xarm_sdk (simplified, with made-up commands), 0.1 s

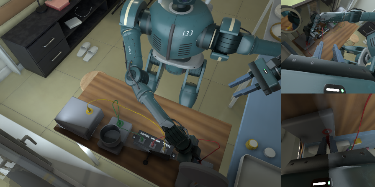R 502 258 71, 0 55 -84, -100 0 0, 12. L 308 287 350, 38 -67 -64, -87 -49 0, 32. Base. Camera 797 154 936, -50 -24 -83, -38 92 -3
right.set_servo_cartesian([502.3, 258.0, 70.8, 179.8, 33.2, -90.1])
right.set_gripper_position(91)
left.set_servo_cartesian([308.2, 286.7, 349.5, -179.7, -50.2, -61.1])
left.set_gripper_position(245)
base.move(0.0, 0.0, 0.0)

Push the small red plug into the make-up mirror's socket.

right.set_servo_cartesian([502.3, 258.0, 62.8, 179.8, 33.2, -90.2])
right.set_gripper_position(0)
left.set_servo_cartesian([308.4, 286.5, 349.3, -179.7, -50.2, -61.1])
base.move(0.1, 0.0, 0.0)
